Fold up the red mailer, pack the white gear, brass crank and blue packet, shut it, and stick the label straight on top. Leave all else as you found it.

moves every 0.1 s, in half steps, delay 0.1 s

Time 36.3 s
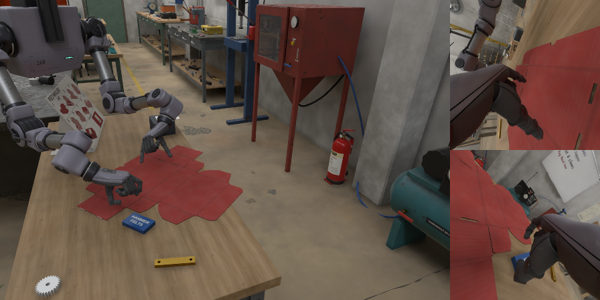C527 R426653458532594486591473532022t516520613i523570608m505544573r489540565l473538559e329613507 L434649526521586454586505550072t515512623i526396625m505456574r489460567l473462559e377615595

R506510504502490508500t499497496i500505502m500500501r500500501l500500501
R508508503499490507500i500503501
R507508506499490507500
R505508506501490506500t500500499
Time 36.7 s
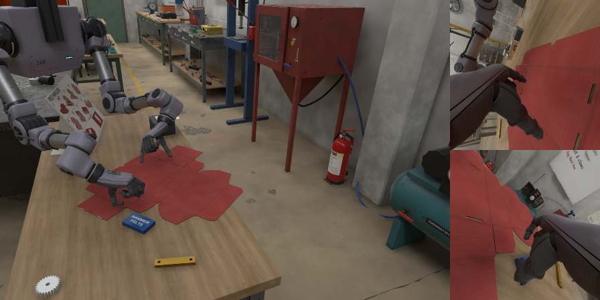C527 R427655459528595489590478538027t515517609i523575610m505543574r489540566l473538559e333610505 L434649527521586454586505550072t515512623i526396625m505456574r489460567l473462559e377615595

R505508506501490506500
R504506505501490506500
R507504506501490506500
R505506506501490506500
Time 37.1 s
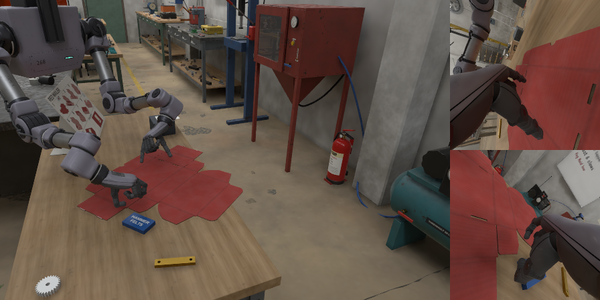C527 R428657461524597491588482544027t515518608i524575610m505543574r489540566l473538559e336607503 L434649527521587455586505550072t515512623i526396625m505456574r489460567l473462559e377615595

R504504505500490504500
R503504505
R501502502501496502500
hold
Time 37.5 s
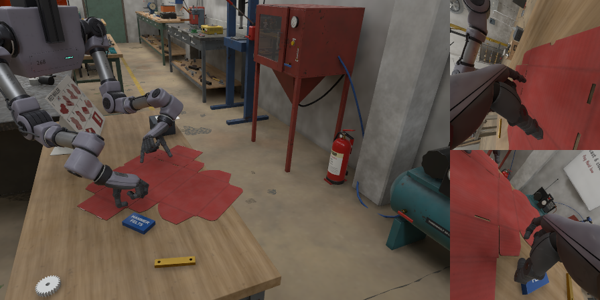C527 R429657462522597492586484549027t515518608i524575610m505543574r489540566l473538559e339605503 L434649527521587455586505550072t515512623i526396625m505456574r489460567l473462559e377615595

hold
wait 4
R499500498
hold
hold
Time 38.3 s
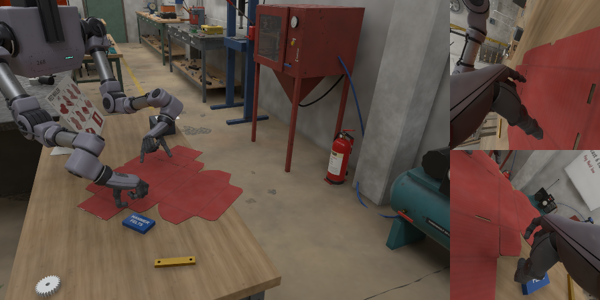C527 R429658462522597493585484550027t515518608i524575610m505543574r489540566l473538559e339605502 L434649527521587455586505550072t515512623i526396625m505456574r489460567l473462559e377615595

hold
L500506500
L499516498
L498526501
L498532501
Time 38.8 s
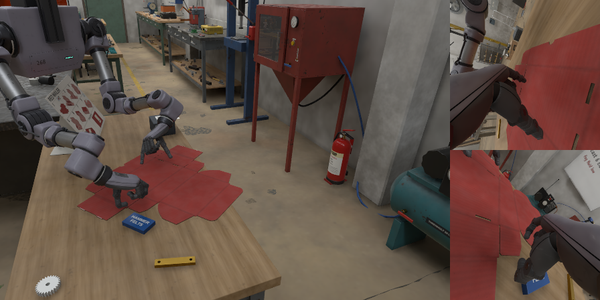C527 R429658462522597493585484550027t515518608i524575610m505543574r489540566l473538559e339605502 L434652527521587455586505550072t515512623i526396625m505456574r489460567l473462559e377615595

L500534500
L502534499
L500532500
L500530500
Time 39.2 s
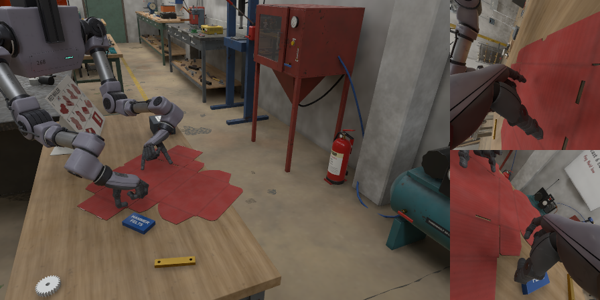C527 R429658462522597493585484550027t515518608i524575610m505543574r489540566l473538559e339605502 L434659527521586454586505550072t515512623i526396625m505456574r489460567l473462559e377616596

L498526501
L500520500
L500518500
L500520500
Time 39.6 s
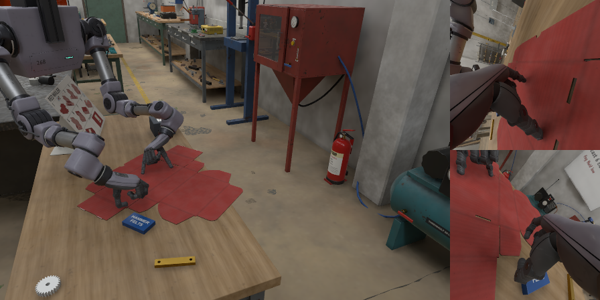C527 R429658462522597493585484550027t515518608i524575610m505543574r489540566l473538559e339605502 L434663527521586454586505550073t514512623i526394624m505456574r489460567l473462559e377616596

R497500499 L498522501
hold
Lt503499500
Lt504499501i499504502
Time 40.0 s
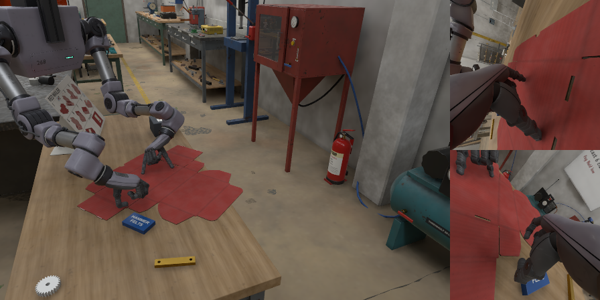C527 R429658462522597493585484550027t515518608i524575610m505543574r489540566l473538559e339605502 L435663527521586454586506550074t512513622i526393624m505456574r489460567l473462559e378616596

Lt505499501
Li499505502
Lt506498501
R495500498 Li499505501
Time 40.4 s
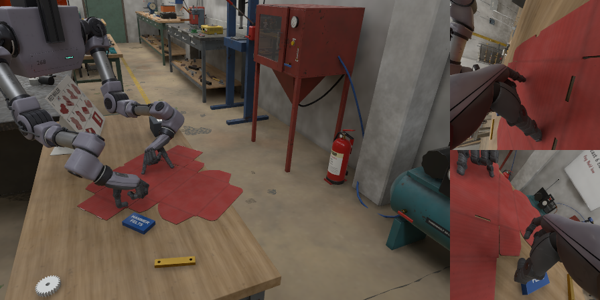C527 R429658462522597493585484550027t515518608i524575610m505543574r489540566l473538559e338605502 L435663527521586454587506550074t513513622i526393624m505456574r489460567l473462559e378616596

Lt507497501i500505502
R496500500 Li499506502
Lt507498501i499507502
Lt507498502
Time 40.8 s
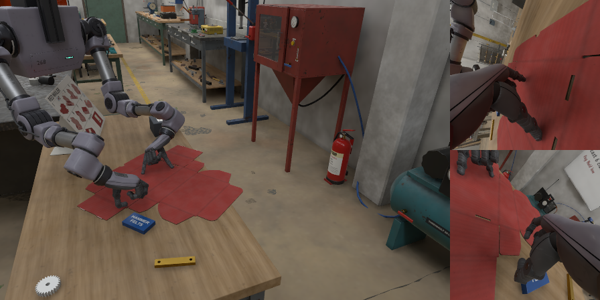C527 R429657461522597493585484550027t515518608i524575610m505543574r489540566l473538559e338605502 L435663527520586454587506549073t514513622i526393624m505456574r489460567l473462559e378615596

R498504501 Li499508503
R498512501 Lt507497502i499509503
R499520503 Lt508496502
R500526504
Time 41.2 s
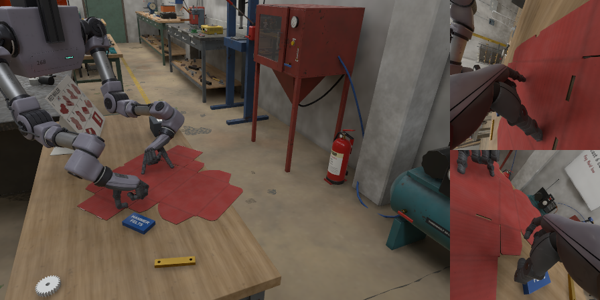C527 R429660462522597493585484550027t515518608i524575610m505543574r489540566l473538559e339605502 L435663526521586454587506549074t514514622i526393624m505456574r489460567l473462559e378615596

R501530506 Li499509503
R501530506 Lt508495502i499510503
R502524510
R503512512 Li499510503
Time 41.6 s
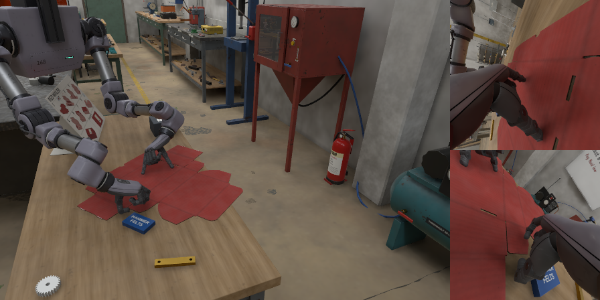C527 R430665463522597493585484550027t515518608i524575610m505543574r489540566l473538559e340604502 L434663526521586454587506549074t514514622i526394624m505456574r489460567l473462559e378615596

R506502513 Lt509494502i499511503
R504502514
R504500514 Lt509493502
R502500508 Li499512503
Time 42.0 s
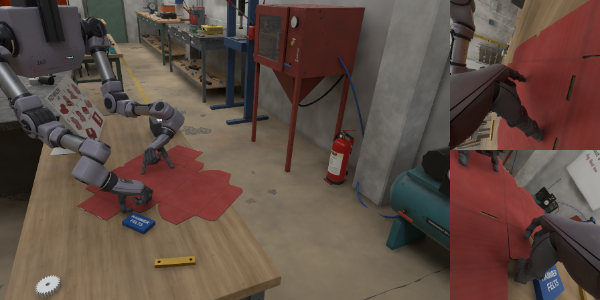C527 R431666465522597493585484550027t515517608i524575610m505543574r489540566l473538559e341604504 L434663526521586454587505549075t515514622i526393624m505456574r489460567l473462559e378615596

R501496506
R501490506 Lt509491503i499512503
R501486506t501501500 Li499513503
R501486506t502501500 Lt509490503i499514503
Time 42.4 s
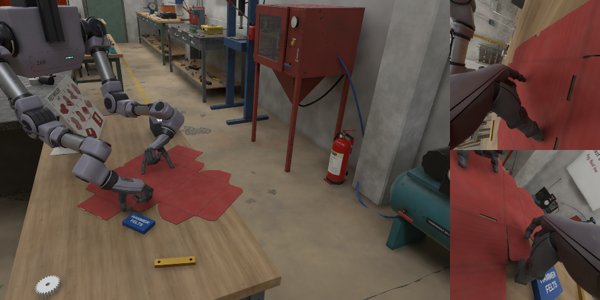C527 R431664466522597493585485550028t514516609i524575610m505543574r489540566l473538559e340605505 L434663526521586454587506549075t515515622i526394624m505456574r489460567l473462559e378615596

R501482506504500498500 Li499515504
R502478508505500497500t502502499 Lt509489503i499516504
R502476510509500496500t502503499 Lt509489504
R504476514509500496500
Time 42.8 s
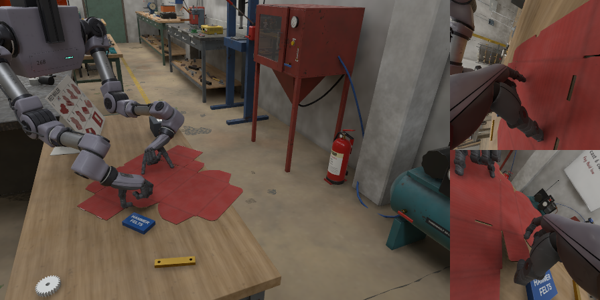C527 R432659466524597496585482549029t515515609i524575610m505543574r489540566l473538559e340605505 L434662526521586454587505549075t515515622i526394624m505456574r489460567l473462559e378615596

R505478515509500496500t502504499 Lt509488504
R506478517511500495500 Lt508487504
R500482509511500495500 Lt508487504
R490488494509502496500t503505499
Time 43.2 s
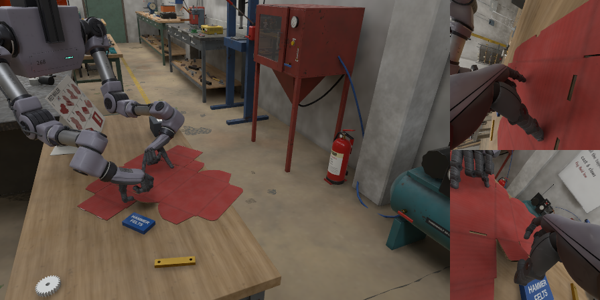C527 R433654468527596501584476548028t515516608i524575610m505543574r489540566l473538559e339605504 L435662526521586454587506549074t516514622i526394624m505456574r489460567l473462559e378615596

R484500481507502497500 Lt508487504
R484516476507500497500t499500500
R486528480507500497500t498498501
R490534487505500497500 Lt507487504
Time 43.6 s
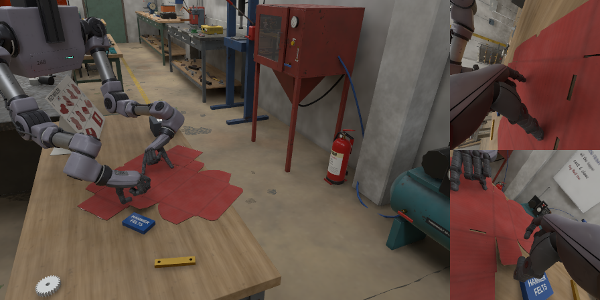C527 R431656464529595506584471546025t516519608i524575610m505543574r489540566l473538559e337604499 L435662526521586454587505549073t516513623i526394624m505456574r489460567l473462559e378615596

R489536492
R494536496t500499500
R499530507
R508516521
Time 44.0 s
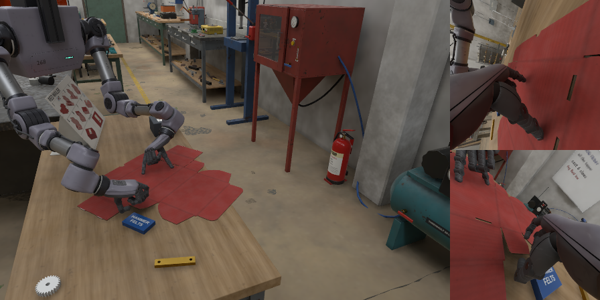C527 R430663464530595507584470546027t515518609i524575610m505543574r489540566l473538559e339602497 L435662526521586454587505550073t516513623i526394624m505456574r489460567l473462559e378615596

R514500529 Lt507487503
R514490531502500499500
R514478529 Lt507486503
R511464528502500499500
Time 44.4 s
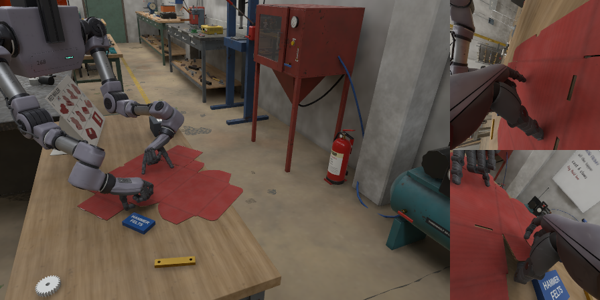C527 R434661469530595508583469546027t515517609i524575610m505543574r489540566l473538559e339604501 L435662526522586454587505550073t516513623i526394624m505456574r489460567l473462559e377616596

R513456532504500498500
R516460534
R520470542504500498500
R524480546 Lt506485504
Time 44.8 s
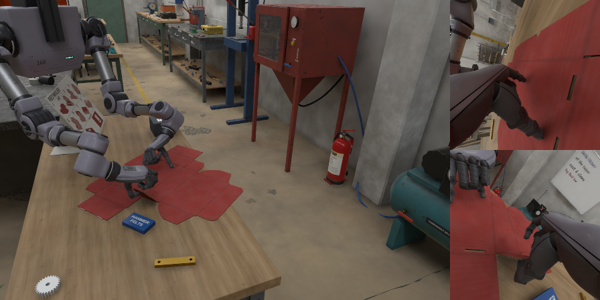C527 R437653476532594510583467545028t515517609i524575610m505543574r489540566l473538559e340606507 L435662526522586454587505550073t516513623i526394624m505456574r489460567l473462559e377616596

R524492551502500499500
R524506551502500499500
R521520545504500498500
R520534542t501501500
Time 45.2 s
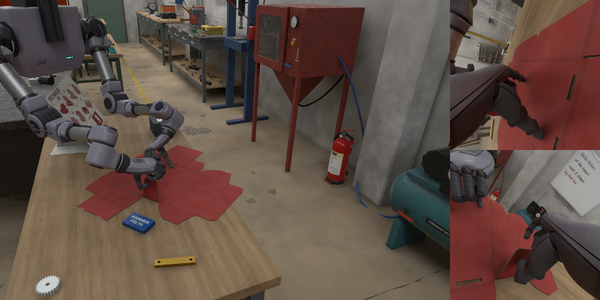C527 R443653486533594512583466545027t515517608i524575610m505543574r489540566l473538559e343606513 L435662526522586454586505550073t515513623i526394624m505456574r489460567l473462559e377616596

R515542533504500498500
R509544524t500501500
R503534512
R499520507
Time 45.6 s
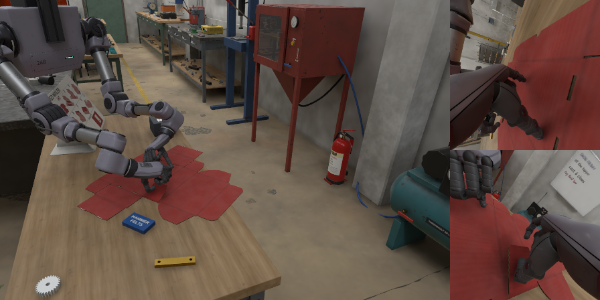C527 R446661491533593513582464544026t515518608i524575610m505543574r489540566l473538559e346604514 L435662526522586454586505550073t515512623i526394624m505456574r489460567l473462559e377616596

R496498500
R492480493496500502500
R487464482493500503500
R481450474491500504500
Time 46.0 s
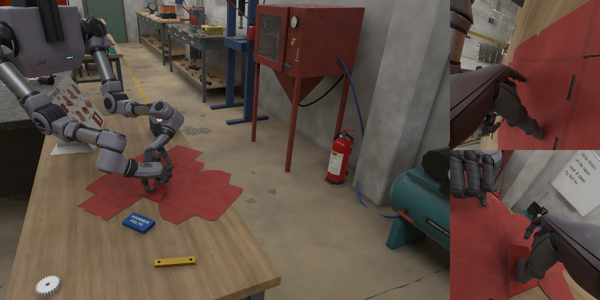C527 R445658490532594511583466545026t515518608i524575610m505543574r489540566l473538559e345605515 L435662526522586454586505550073t515512623i526394624m505456574r489460567l473462559e377616596

R477446465491500504500
R472450456t500499500
R472458454 Lt506486504
R473464457 Lt506487503
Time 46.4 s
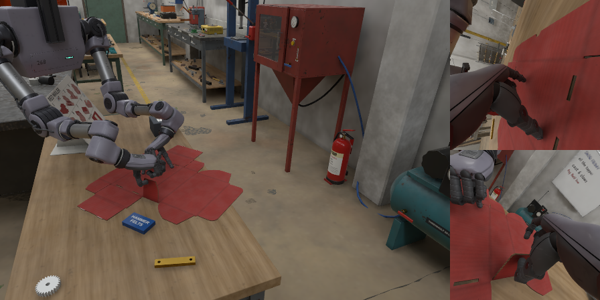C527 R440647481531595507583470546027t515517608i524575610m505543574r489540566l473538559e342607512 L435662526522586454586505550072t515512623i526394624m505456574r489460567l473462559e377616596

R479474470
R490488487
hold
Lt506488503
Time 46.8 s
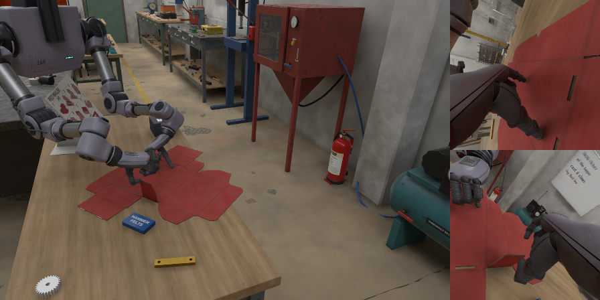C527 R438643477531595507583470546027t515517608i524575610m505543574r489540566l473538559e340607509 L435662526522586454586505550073t515513623i526394624m505456574r489460567l473462559e377616596

hold
hold
L495522503
hold
hold
Lt506489503
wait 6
Lt506489503
hold
hold
hold
hold
hold
Lt506490503
hold
hold
hold
hold
R477508484499496503500
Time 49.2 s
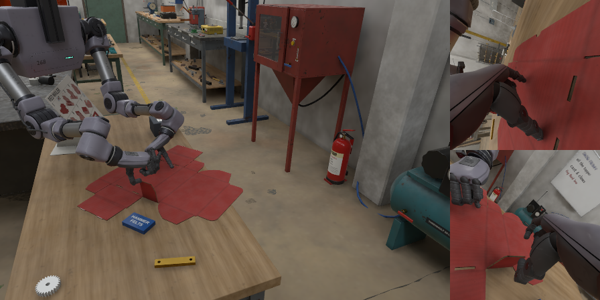C527 R438643477531595507583470546027t515517608i524575610m505543574r489540566l473538559e340607509 L435662526521586454586506550073t515513623i526395624m505456574r489460567l473462559e377616596

R455514466497492504500
R433522452496488506500
R423526450495484509500
R415530451497482512500
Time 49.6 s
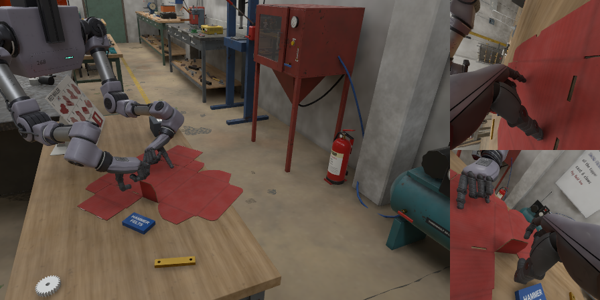C527 R426647469526596507580474554027t515517608i524575610m505543574r489540566l473538559e334608502 L435662526521586454586506550073t515513623i526395624m505456574r489460567l473462559e377616596

R413534457499482512500
R409536461500482513500
R409536466501480513500
R410532467501480513500
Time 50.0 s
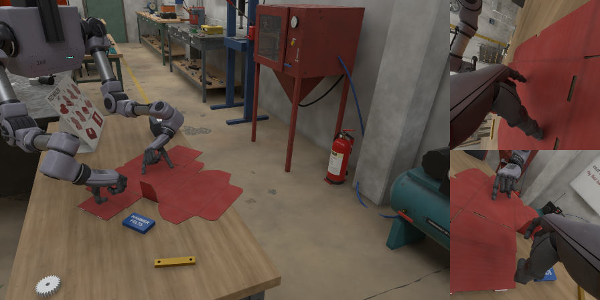C527 R408654461517598509574481564027t515517608i524575610m505543574r489540566l473538559e325608494 L435662526521586454586506550073t515513623i526395624m505456574r489460567l473462559e377616596

R416532471501482511500
R445534486502490508500
R480536500502496504500 Lt506491502
R500538509
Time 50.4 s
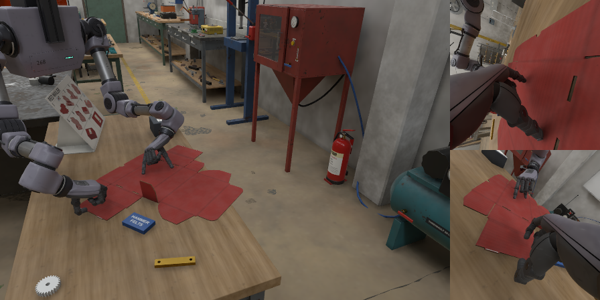C527 R396661458511599511570484570027t515517608i524575610m505543574r489540566l473538559e321608490 L435662526521586454586506550073t515513623i526395625m505456574r489460567l473462559e378616596

R504536509
R505524511
R506508513
R505502515
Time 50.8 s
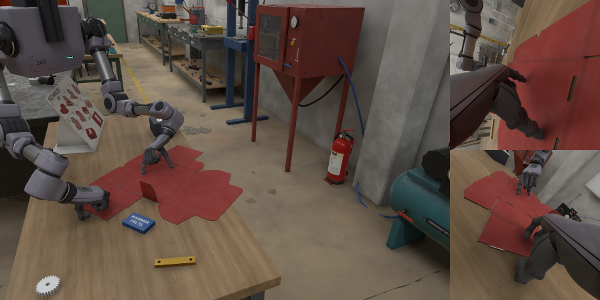C527 R398666460511599511570484570027t515517608i524575610m505543574r489540566l473538559e323608492 L435662526521586454586505550073t515513622i526395624m505456574r489460567l473462559e377616596

R502502514
R502500510 Lt506492502
R501498506
R500494504
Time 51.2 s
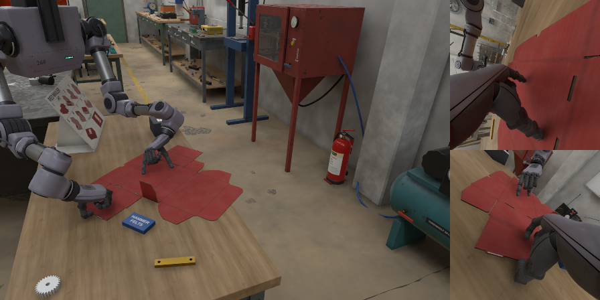C527 R399666462511599511570485570028t515516609i524575610m505543574r489540566l473538559e323609493 L435662526521586454586505550073t515513622i526395625m505456574r489460567l473462559e377616596

R500488504
R500484504
R501482506502500499500t501502500 Lt506493502
R502480508505500497500
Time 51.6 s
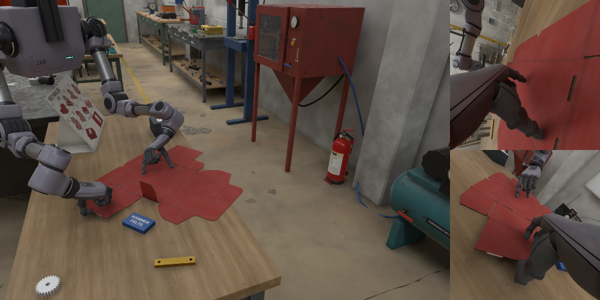C527 R399662462511599511570484570029t515516609i524575610m505543574r489540566l473538559e322610493 L435662526521586454586505550073t515513622i526395625m505456574r489460567l473462559e378616596

R502476510507500497500t501503499
R503476512509500496500
R504478514509500496500t501505498
R506478517507500497500
